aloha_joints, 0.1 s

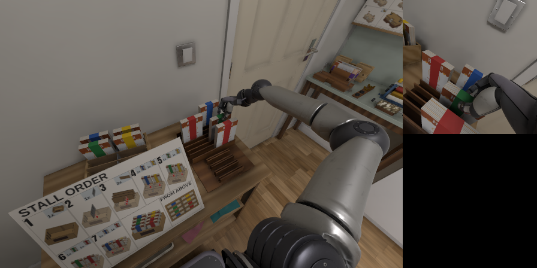R joints 124 77 46 83 -55 -43 -5, 535 -362 175, -1 40 -92, 100 2 0, 9, tips 13 23 104, 13 54 106, 5 36 62, -8 34 55. Torso joints 818. Base. Head -29 49. Camera 119 -40 649, 58 -32 -75, -48 -88 0
[2.159, 1.344, 0.799, 1.446, -0.961, -0.758, -0.079, 0.11, 0.013, 0.023, 0.104, 0.013, 0.054, 0.106, 0.005, 0.036, 0.062, -0.008, 0.034, 0.055, 0.818, 0.000, 0.000, 0.000, -0.500, 0.849]

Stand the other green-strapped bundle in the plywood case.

[2.170, 1.345, 0.800, 1.449, -0.969, -0.768, -0.070, 0.00, 0.014, 0.035, 0.101, 0.015, 0.043, 0.102, 0.005, 0.036, 0.059, -0.008, 0.034, 0.052, 0.818, 0.000, 0.000, 0.000, -0.499, 0.849]
